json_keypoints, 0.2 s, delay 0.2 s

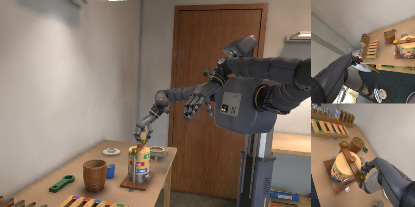R 486 -203 189, 0 1 -100, 100 -7 0, 21, tips 11 29 124, 24 64 125, 6 65 125, -10 42 56, -22 42 51. L 401 143 382, 0 0 -100, -100 0 0, 96, tips 15 12 123, 21 -106 124, 4 -106 125, -13 -107 122, -28 -104 102. Base. Camera 914 846 528, -42 -90 -12, -91 42 4
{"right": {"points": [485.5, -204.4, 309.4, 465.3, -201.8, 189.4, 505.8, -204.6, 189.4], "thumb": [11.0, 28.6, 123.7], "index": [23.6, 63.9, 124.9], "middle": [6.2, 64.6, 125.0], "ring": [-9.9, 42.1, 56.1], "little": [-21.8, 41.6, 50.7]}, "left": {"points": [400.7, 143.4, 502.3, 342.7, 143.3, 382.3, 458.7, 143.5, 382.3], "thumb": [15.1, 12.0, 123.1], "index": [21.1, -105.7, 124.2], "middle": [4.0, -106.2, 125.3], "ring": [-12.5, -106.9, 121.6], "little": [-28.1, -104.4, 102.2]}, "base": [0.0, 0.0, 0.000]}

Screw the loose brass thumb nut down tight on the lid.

{"right": {"points": [486.9, -203.6, 310.0, 473.8, -202.3, 190.0, 499.7, -205.2, 190.0], "thumb": [21.0, 59.6, 111.7], "index": [21.2, 49.6, 120.0], "middle": [5.7, 50.9, 119.3], "ring": [-9.9, 43.1, 56.1], "little": [-21.5, 41.7, 50.5]}, "left": {"points": [400.6, 143.5, 502.4, 342.8, 143.3, 382.3, 458.8, 143.5, 382.5]}, "base": [0.1, 0.0, 0.000]}
